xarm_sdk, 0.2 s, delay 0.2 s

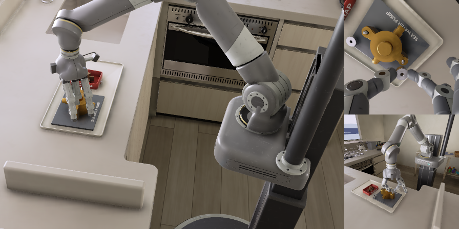R 684 46 114, 1 0 -100, -75 67 0, 18, tips 0 -21 174, 30 95 176, 0 20 177, -30 95 176. Camera 109 1155 1150, 15 -74 -66, -95 -29 11
arm.set_servo_cartesian([684.3, 46.2, 113.7, -179.9, 0.4, -131.8])
arm.set_gripper_position(99)
arm.move_thumb(0.0, -21.0, 174.4)
arm.move_index(30.3, 94.7, 176.3)
arm.move_middle(0.0, 20.0, 177.1)
arm.move_ring(-30.3, 95.4, 175.8)

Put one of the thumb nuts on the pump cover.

arm.set_servo_cartesian([675.1, 39.0, 107.6, -180.1, 0.1, -108.1])
arm.set_gripper_position(17)
arm.move_thumb(0.0, 9.7, 158.9)
arm.move_index(30.3, 94.1, 176.5)
arm.move_middle(0.0, -25.0, 150.0)
arm.move_ring(-30.3, 95.1, 175.9)
